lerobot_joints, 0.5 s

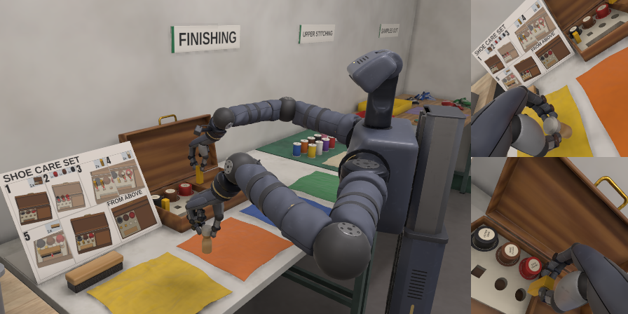R joints 96 26 -92 89 -121 89 -94, 632 -115 147, -1 0 -100, 92 -40 0, 15, tips 15 31 124, 23 61 125, 7 62 125, -10 43 56, -22 42 51. L joints 91 89 -80 131 80 -65 30, 430 320 155, 0 -1 -100, -97 26 0, 20, tips 15 -27 124, 24 -63 126, 6 -63 125, -10 -43 56, -22 -42 51. Torso joints 600. Base. Camera 85 1201 680, 28 -90 -33, -95 -31 3
{"right_j1.pos": 96.5, "right_j2.pos": 26.4, "right_j3.pos": -91.6, "right_j4.pos": 89.4, "right_j5.pos": -121.0, "right_j6.pos": 89.1, "right_j7.pos": -93.8, "right_grip.pos": 16, "right_thumb_x.pos": 15.1, "right_thumb_y.pos": 31.1, "right_thumb_z.pos": 124.1, "right_index_x.pos": 23.5, "right_index_y.pos": 60.8, "right_index_z.pos": 125.5, "right_middle_x.pos": 6.6, "right_middle_y.pos": 61.8, "right_middle_z.pos": 124.8, "right_ring_x.pos": -10.1, "right_ring_y.pos": 43.0, "right_ring_z.pos": 55.7, "right_little_x.pos": -22.1, "right_little_y.pos": 42.0, "right_little_z.pos": 50.9, "left_j1.pos": 91.1, "left_j2.pos": 89.3, "left_j3.pos": -80.3, "left_j4.pos": 131.2, "left_j5.pos": 79.8, "left_j6.pos": -65.3, "left_j7.pos": 30.2, "left_grip.pos": 21, "left_thumb_x.pos": 15.1, "left_thumb_y.pos": -27.4, "left_thumb_z.pos": 124.3, "left_index_x.pos": 23.8, "left_index_y.pos": -62.7, "left_index_z.pos": 125.6, "left_middle_x.pos": 6.2, "left_middle_y.pos": -62.9, "left_middle_z.pos": 125.2, "left_ring_x.pos": -10.0, "left_ring_y.pos": -43.2, "left_ring_z.pos": 56.1, "left_little_x.pos": -21.8, "left_little_y.pos": -41.7, "left_little_z.pos": 51.1, "t1.pos": 599.7, "forward.pos": 0.0, "left.pos": 0.0, "turn_left.pos": 0.0}

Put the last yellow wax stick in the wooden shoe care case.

{"right_j1.pos": 94.5, "right_j2.pos": 8.6, "right_j3.pos": -92.6, "right_j4.pos": 69.9, "right_j5.pos": -121.8, "right_j6.pos": 86.0, "right_j7.pos": -95.4, "right_grip.pos": 1, "right_thumb_x.pos": 18.1, "right_thumb_y.pos": 45.1, "right_thumb_z.pos": 120.1, "right_index_x.pos": 22.1, "right_index_y.pos": 52.3, "right_index_z.pos": 122.6, "right_middle_x.pos": 5.6, "right_middle_y.pos": 55.8, "right_middle_z.pos": 122.8, "right_ring_x.pos": -10.2, "right_ring_y.pos": 43.2, "right_ring_z.pos": 55.6, "right_little_x.pos": -21.7, "right_little_y.pos": 42.0, "right_little_z.pos": 50.8, "left_j1.pos": 91.2, "left_j2.pos": 89.2, "left_j3.pos": -80.3, "left_j4.pos": 131.2, "left_j5.pos": 79.8, "left_j6.pos": -65.4, "left_j7.pos": 30.3, "left_grip.pos": 5, "left_thumb_x.pos": 16.5, "left_thumb_y.pos": -39.4, "left_thumb_z.pos": 121.3, "left_index_x.pos": 22.3, "left_index_y.pos": -54.9, "left_index_z.pos": 123.4, "left_middle_x.pos": 6.6, "left_middle_y.pos": -58.5, "left_middle_z.pos": 123.1, "left_ring_x.pos": -10.1, "left_ring_y.pos": -43.4, "left_ring_z.pos": 56.0, "left_little_x.pos": -21.4, "left_little_y.pos": -41.7, "left_little_z.pos": 51.1, "t1.pos": 599.7, "forward.pos": -0.2, "left.pos": 0.0, "turn_left.pos": 0.0}
